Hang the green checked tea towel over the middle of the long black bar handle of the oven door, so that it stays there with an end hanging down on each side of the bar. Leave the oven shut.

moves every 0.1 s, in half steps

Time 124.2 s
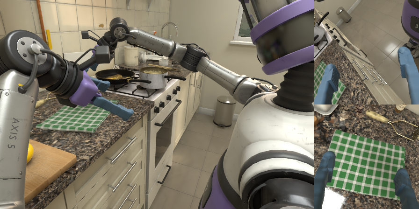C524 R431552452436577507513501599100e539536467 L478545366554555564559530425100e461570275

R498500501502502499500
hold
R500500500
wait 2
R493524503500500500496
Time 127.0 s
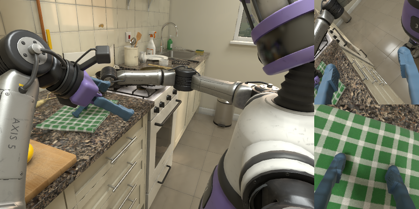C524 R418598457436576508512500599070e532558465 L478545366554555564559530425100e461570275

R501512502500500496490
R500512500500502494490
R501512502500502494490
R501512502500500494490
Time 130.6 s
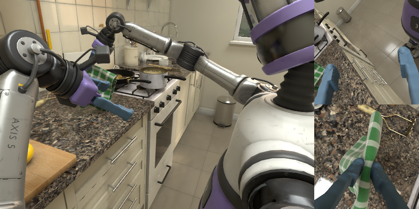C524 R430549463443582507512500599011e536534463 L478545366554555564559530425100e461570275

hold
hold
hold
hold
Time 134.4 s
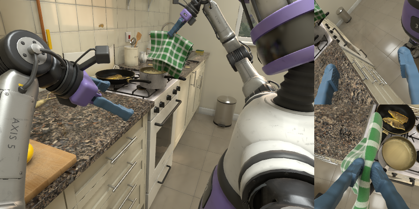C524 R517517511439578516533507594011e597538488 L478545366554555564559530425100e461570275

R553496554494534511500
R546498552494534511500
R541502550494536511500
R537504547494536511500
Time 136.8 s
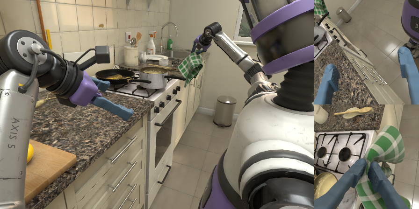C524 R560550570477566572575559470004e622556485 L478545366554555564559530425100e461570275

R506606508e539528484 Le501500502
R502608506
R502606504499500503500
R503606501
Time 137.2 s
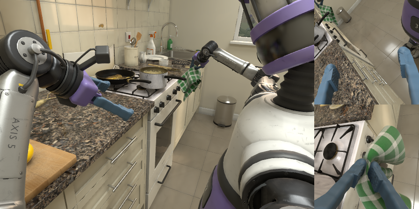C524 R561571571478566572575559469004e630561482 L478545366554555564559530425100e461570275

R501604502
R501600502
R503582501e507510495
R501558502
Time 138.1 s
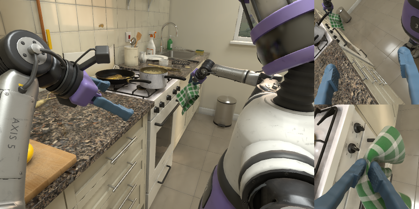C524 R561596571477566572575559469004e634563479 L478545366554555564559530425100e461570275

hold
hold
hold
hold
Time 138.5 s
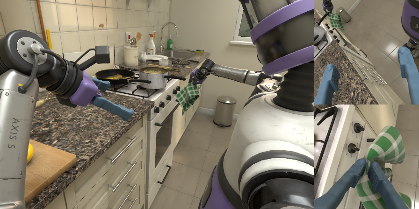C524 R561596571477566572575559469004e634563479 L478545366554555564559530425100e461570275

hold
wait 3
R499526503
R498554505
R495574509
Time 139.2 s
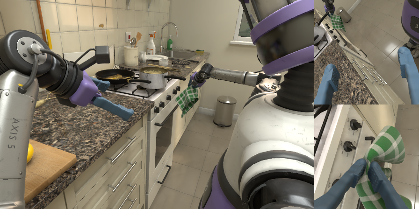C524 R561602572478566572575559469004e633563480 L478545366554555564559530425100e461570275

R489578511
R472564516
R455544523
R444522526
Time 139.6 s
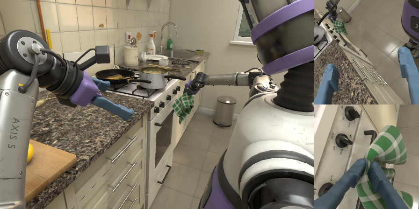C524 R555616576477566572575559469004e625561484 L478545366554555564559530425100e461570275

R439504526
R442494522
R448486520
R461476516
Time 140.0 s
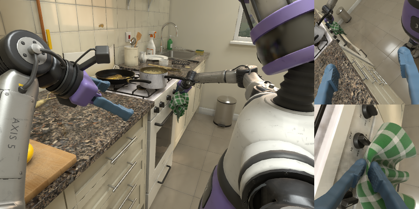C524 R541615581477566571575559469004e611559488 L478545366554555564559530425100e461570275

R472468512
R482474508
R487488505e483492501
R494514502e487496501
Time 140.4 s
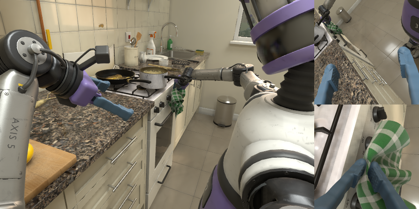C524 R537611583477566572575559469004e607558489 L478545366554555564559530425100e461570275

R498536501e487502501
R502548499e488506503
R502548499
R501546497
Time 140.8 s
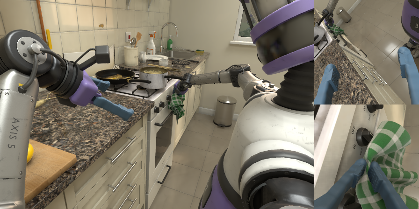C524 R538620583477566572575559469004e604558490 L478545366554555564559530425100e461570275

R502546495
R502546490501500502500
R502542484502500504500
R501534476500500506500
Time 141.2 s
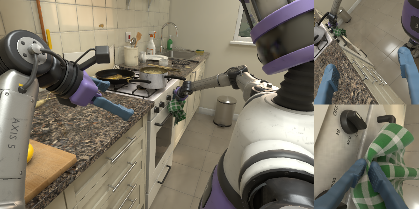C524 R538631580476565572573561470004e603561490 L478545366554555564559530425100e461570275

R500530470500500506500
R495524467502500504500
R489520463501500502500
R486516462
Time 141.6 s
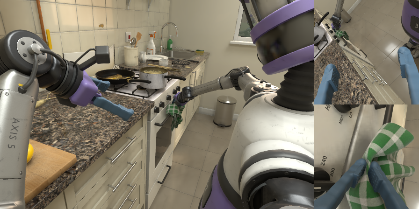C524 R537635574474564573572563470004e606562489 L478545366554555564559530425100e461570275

R485516465
R484520472498500494500
R483522481495500489500
R486522488494500485500
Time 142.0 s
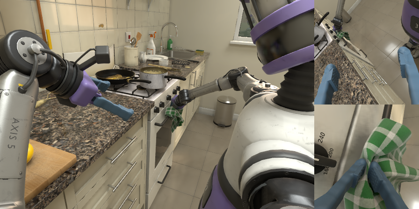C524 R533639567478566572575559469004e604562490 L478545366554555564559530425100e461570275

R490520496494500485500
R495516498493500490500
hold
hold
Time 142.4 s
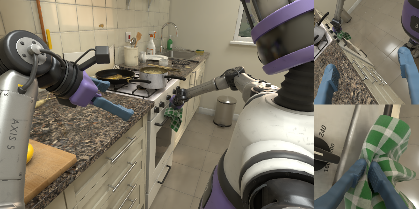C524 R532640567481569570578554468004e600562490 L478545365554555564559530425100e461570275

hold
hold
hold
hold
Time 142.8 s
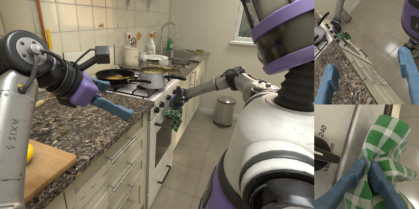C524 R532640567481569570578554468004e600562490 L478545365554555564559530425100e461570275

hold
hold
hold
hold
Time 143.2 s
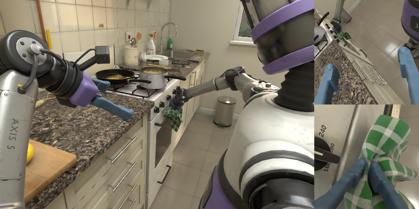C524 R532640567481569570578554468004e600562490 L478545365554555564559530425100e461570275

hold
hold
hold
hold
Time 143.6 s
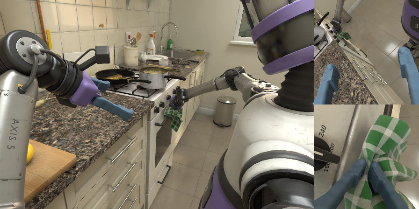C524 R532640567481569570578554468004e600562490 L478545365554555564559530425100e461570275

hold
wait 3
R498510501499500498510
R496508502499500498517
R494506502e488496503
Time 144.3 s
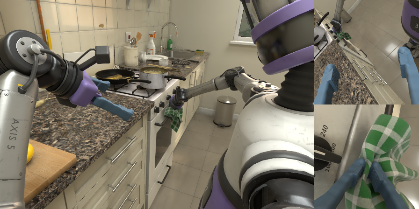C524 R531640567482569570578554468007e600562490 L478545365554555564559530425100e461570275

R499508503e488496503
hold
hold
hold
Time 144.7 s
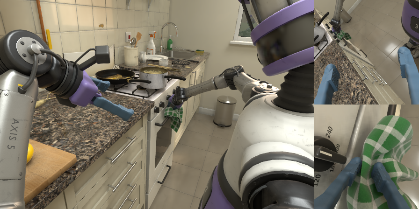C524 R531639567482569570578553468020e599562490 L478544365554555564559530425100e461570275

hold
hold
hold
hold
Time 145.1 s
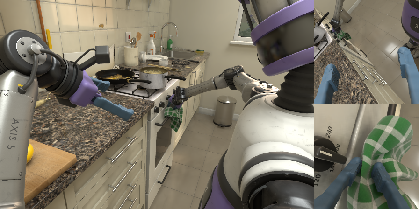C524 R530639567482569570578553468020e599562490 L478545365554555564559530425100e461570275

hold
hold
hold
hold
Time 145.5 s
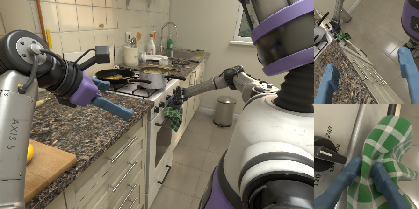C524 R530639567482569570578553468020e599562490 L478545365554555564559530425100e461570275

hold
hold
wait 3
Le501480482
Le502456464
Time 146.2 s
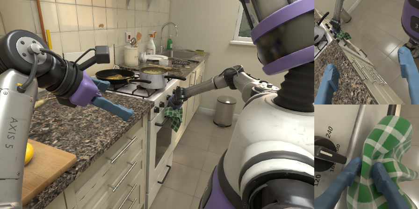C524 R530639567482569570578553468020e599561490 L478545365554555564559530425100e461569273

Le505446455
Le506446458
Re498504501 Le510444461
Le511446465
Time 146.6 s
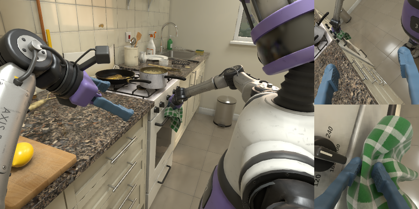C524 R530639567482569570578553468020e599561490 L478545365554555564559530425100e463557264

Le513448469
Le514444477
Le517444478
Le516448482
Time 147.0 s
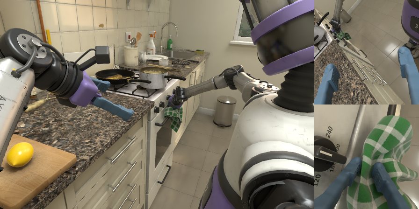C524 R530639567482569570578553468020e599561490 L478545365554555564559530425100e466545259

Le517450484
Le519448488
Le519450490
Le521450493
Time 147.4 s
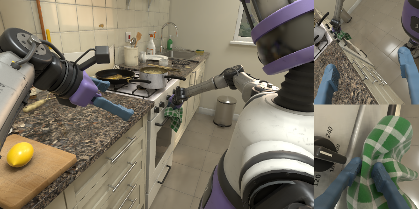C524 R530639567482569570578553468020e599561490 L478545365554555564559530425100e470534256

Le522448495
L501504508e518456501
L513518525e506474515
L524532546e493490529
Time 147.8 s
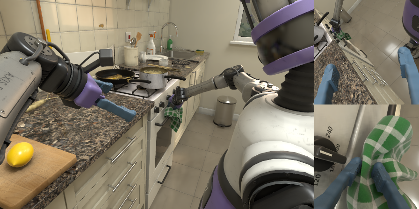C524 R531639567482569570578553468020e599561490 L479546367554555564559530425100e473525257

L535542563e483498542
L542552574e481500553
L543556577e482500560
L546556578
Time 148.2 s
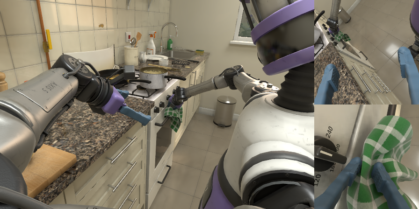C524 R530639567482569570578553468020e599561490 L488557382554555564559530425100e469525268

L546554578500498500500
L544556579
L542558580503496497500
L538558580506494493500e488526575
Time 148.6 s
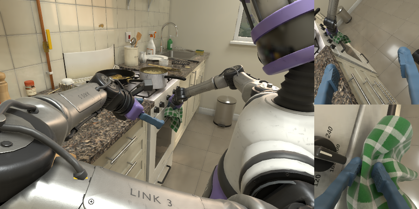C524 R530639567482569570578553468020e599561490 L499570401554553565560529426100e466527285

L535558578509492490500
L533562579510490487500
L529564579513486484500
L524564579517484480500
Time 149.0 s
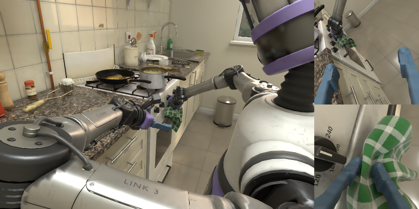C524 R530639567482569570578553468020e599561490 L506584418554542573569528433100e463539300

L520560574519482477500
L513558568520480474500
L510554561520480474500
L505550554520480474500
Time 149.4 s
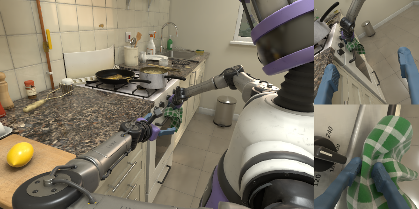C524 R530639567482569570578553468020e599561490 L509596432549521585582523447100e462567309

L504546550520480474500
L504546550519480473500
L504548550520480474500
L501548549518480475500
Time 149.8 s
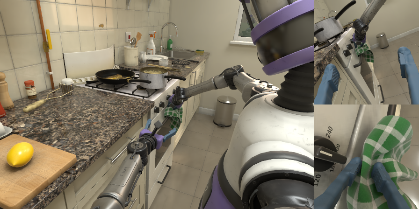C524 R530639567482569570578553468020e599561490 L510606443539500592592512462100e474598313

L500548548518480475500
L501544543516482476500
L501536532514486481500
L499526522510490487500
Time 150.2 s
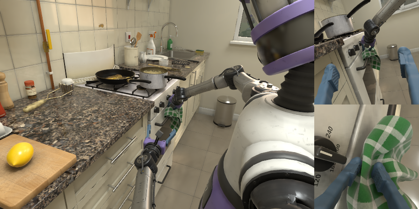C524 R530639567482569570578553468020e599561490 L510614451527484595596501473100e496620318

L498514512504494494500
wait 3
L501502502
hold
L500504504
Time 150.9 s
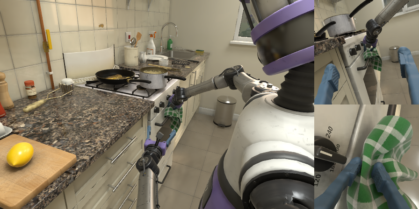C524 R530639567482569570578553468020e599561490 L510615452525483595597500475100e500623319

hold
hold
hold
R504516500498500501493
R506518500498500501490
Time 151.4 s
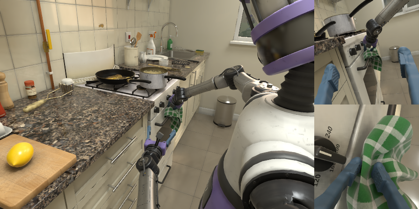C524 R531639567481569570578554468019e599561490 L510615452525483595597500475100e501623320

R508518499499500498490
R510520498499500498492
R506514500498500501495
hold
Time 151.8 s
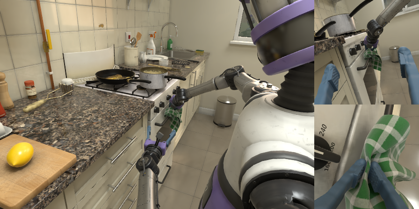C524 R531640567481569570578554468004e599562490 L510615452525483595597500475100e500623320

hold
hold
hold
hold
